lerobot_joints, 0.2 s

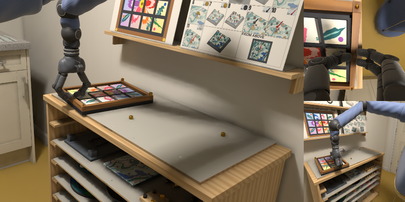R joints 107 14 -118 111 -62 8 27, 651 46 45, 0 0 -100, -93 37 0, 10, tips 0 -18 159, 15 15 161, -15 15 161. Torso joints 642. Base. Camera -245 -902 493, 80 50 -33, 55 -83 7
{"j1.pos": 107.4, "j2.pos": 13.5, "j3.pos": -117.7, "j4.pos": 110.9, "j5.pos": -62.4, "j6.pos": 7.7, "j7.pos": 26.7, "grip.pos": 7, "thumb_x.pos": 0.0, "thumb_y.pos": -18.1, "thumb_z.pos": 158.9, "index_x.pos": 15.2, "index_y.pos": 14.7, "index_z.pos": 161.0, "middle_x.pos": -15.2, "middle_y.pos": 14.7, "middle_z.pos": 161.0, "t1.pos": 641.6, "forward.pos": 0.0, "left.pos": 0.0, "turn_left.pos": 0.0}

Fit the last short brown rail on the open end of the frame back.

{"j1.pos": 107.4, "j2.pos": 13.7, "j3.pos": -117.7, "j4.pos": 111.0, "j5.pos": -62.3, "j6.pos": 7.6, "j7.pos": 26.7, "grip.pos": 9, "thumb_x.pos": 0.0, "thumb_y.pos": -20.7, "thumb_z.pos": 158.9, "index_x.pos": 15.2, "index_y.pos": 17.2, "index_z.pos": 161.0, "middle_x.pos": -15.2, "middle_y.pos": 17.2, "middle_z.pos": 161.0, "t1.pos": 641.6, "forward.pos": 0.0, "left.pos": -0.1, "turn_left.pos": 0.0}
